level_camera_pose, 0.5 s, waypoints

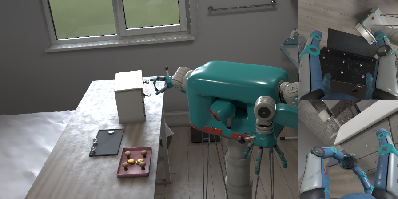R -60 850 2076, -98 15 -16, 11 97 23, 30, tips 0 -21 111, 76 0 121, 0 23 110, -79 0 121. L 340 792 1120, 2 100 -1, -82 2 58, 126, tips 0 73 123, 73 0 123, 0 -73 123, -73 0 123. Base. Camera 1065, -4 41 91, 99 11 0
R485712769402515484511597523030t500500500i500500500m500500500r500500500 L585698530502600499418502558126t500500500i500500500m500500500r500500500 B500500500

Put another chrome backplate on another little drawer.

R485722780400500493499600509016t500512492m500483488
